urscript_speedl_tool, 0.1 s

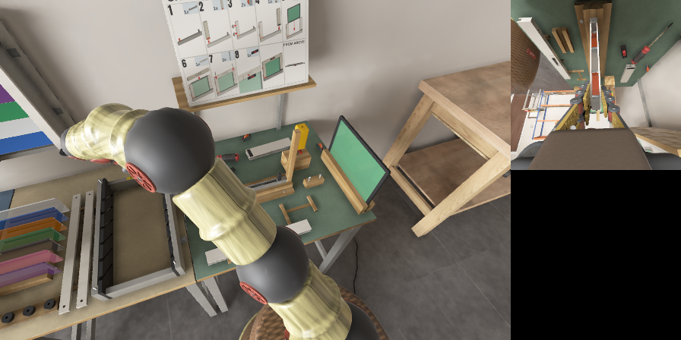R -215 616 485, 71 66 23, -32 1 95, 18. Base. Head -19 52. Camera 866, 0 79 62, 100 -1 0

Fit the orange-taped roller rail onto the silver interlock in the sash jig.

speedl(in_tool([0.035, -0.008, 0.037, -0.02, 0.00, 0.03]), a=5)
rq_move(255)
set_base([0.000, 0.000, 0.00])
set_head([0.00, 0.00])
